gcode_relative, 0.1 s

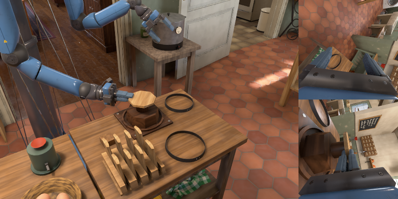R 505 -81 118, 100 7 -1, 1 0 100, 9. L 558 303 282, 70 12 -71, 72 -5 70, 94. Base. Camera 864 -917 743, -25 78 -58, 95 30 -1

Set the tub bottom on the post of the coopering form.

T1 G91 G1 X0.0 Y0.0 Z0.0 A0.0 B0.0 C0.0 S26.0
